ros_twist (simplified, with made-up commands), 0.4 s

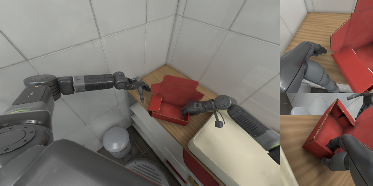R 485 -125 835, 16 0 -99, -8 100 -1, 5, tips 16 46 123, 23 65 124, 6 66 124, -10 44 56, -22 42 51. L 487 159 893, -10 -53 -84, -100 5 8, 96, tips 15 10 123, 21 -99 126, 4 -106 125, -12 -107 122, -28 -105 102. Base. Head 22 50. Camera 64 30 1450, 59 24 -77, 38 -93 0

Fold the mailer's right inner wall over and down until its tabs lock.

right_twist: {linear: {x: 0.000, y: 0.000, z: 0.000}, angular: {x: 0.00, y: 0.00, z: 0.00}}
right_gripper: {position: 0.000}
right_thumb: {thumb_x: 0.000, thumb_y: 0.000, thumb_z: 0.000}
right_index: {index_x: 0.000, index_y: 0.000, index_z: 0.000}
right_middle: {middle_x: 0.000, middle_y: -0.002, middle_z: 0.000}
right_ring: {ring_x: 0.000, ring_y: 0.000, ring_z: 0.000}
right_little: {little_x: 0.000, little_y: 0.000, little_z: 0.000}
left_twist: {linear: {x: -0.012, y: 0.101, z: 0.033}, angular: {x: 0.76, y: 0.07, z: 0.00}}
left_gripper: {position: 0.096}
left_thumb: {thumb_x: -0.004, thumb_y: 0.003, thumb_z: 0.000}
left_index: {index_x: 0.000, index_y: -0.005, index_z: 0.000}
left_middle: {middle_x: 0.000, middle_y: 0.000, middle_z: 0.000}
left_ring: {ring_x: 0.000, ring_y: 0.000, ring_z: 0.000}
left_little: {little_x: 0.000, little_y: 0.000, little_z: 0.000}
cmd_vel: {linear: {x: 0.000, y: 0.000}, angular: {z: 0.000}}
head: {pan: 0.00, tilt: 0.00}
